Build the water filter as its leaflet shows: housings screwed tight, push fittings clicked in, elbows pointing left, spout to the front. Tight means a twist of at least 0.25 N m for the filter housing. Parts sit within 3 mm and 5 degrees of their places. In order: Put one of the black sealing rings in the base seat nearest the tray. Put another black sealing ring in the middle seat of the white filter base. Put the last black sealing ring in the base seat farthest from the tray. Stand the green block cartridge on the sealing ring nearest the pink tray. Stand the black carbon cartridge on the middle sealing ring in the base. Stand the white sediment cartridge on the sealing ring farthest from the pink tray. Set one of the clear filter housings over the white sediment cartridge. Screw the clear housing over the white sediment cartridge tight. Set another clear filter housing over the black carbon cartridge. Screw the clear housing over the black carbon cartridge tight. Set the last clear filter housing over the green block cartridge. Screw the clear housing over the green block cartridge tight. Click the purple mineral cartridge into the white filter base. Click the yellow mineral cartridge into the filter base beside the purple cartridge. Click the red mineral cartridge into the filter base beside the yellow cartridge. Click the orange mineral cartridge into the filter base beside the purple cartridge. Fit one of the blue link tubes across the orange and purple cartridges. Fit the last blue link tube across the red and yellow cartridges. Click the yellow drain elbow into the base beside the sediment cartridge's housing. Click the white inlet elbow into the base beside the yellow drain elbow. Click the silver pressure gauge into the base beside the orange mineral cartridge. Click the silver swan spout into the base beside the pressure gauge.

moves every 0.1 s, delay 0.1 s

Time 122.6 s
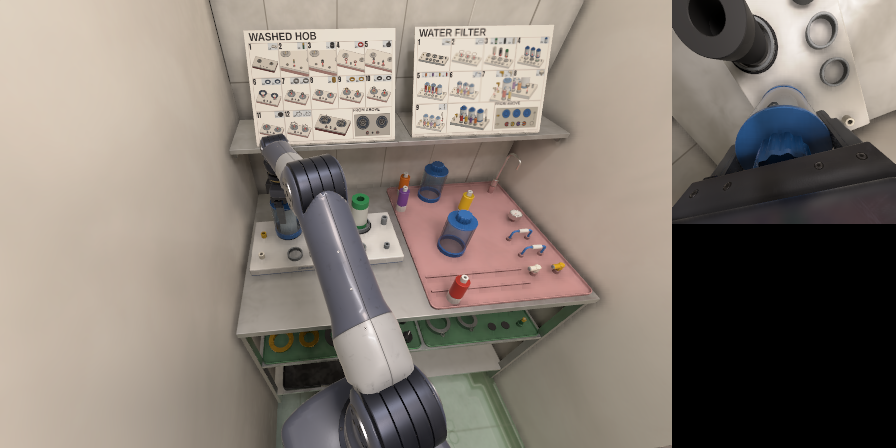C545 R461651415500600500483500401092e493570339

R501499500500553500500
R501499500500550500500
R501499500500532500500
hold
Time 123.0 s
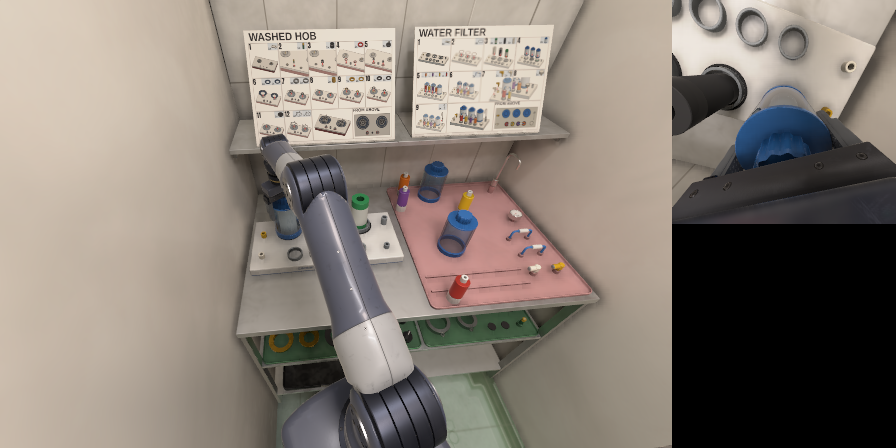C545 R460651415499600500419500442092e493570340

hold
hold
R501498499500493500514
R501498499500484500512
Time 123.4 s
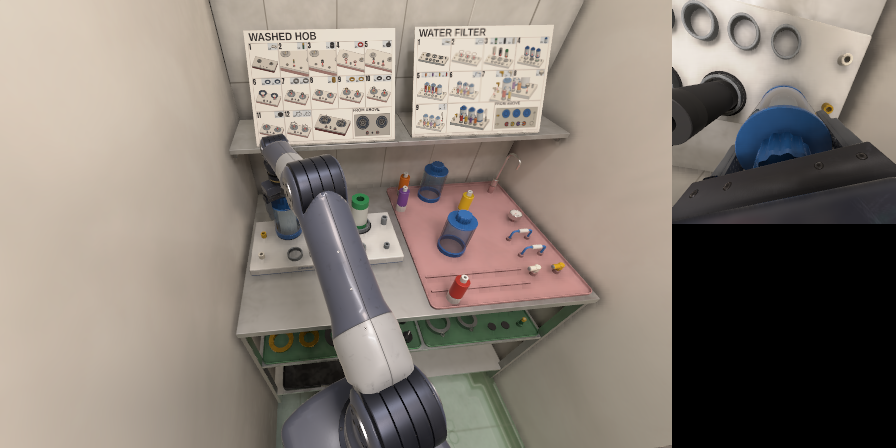C545 R460651415499600500419500442092e493570340

R501499499500468500500
R501500499500453500500
R501500499500447500500
R501499499500447500500
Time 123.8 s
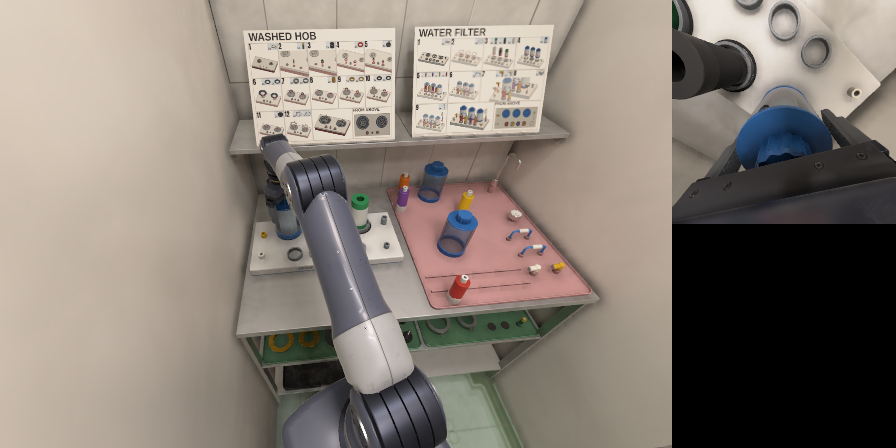C545 R461651415500600500462500408104e493570339

R501499500500447500500
R501499500500446500500
R501499499500446500500
R500499499500446500500
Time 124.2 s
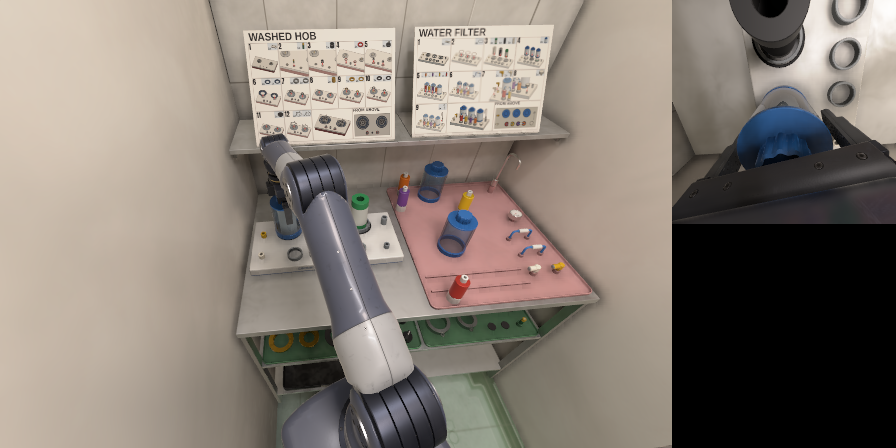C545 R461651415500600501540501409104e493570339

R500499499500445500500
R501500499500447500500
R501499499500447500500
R501499499500447500500
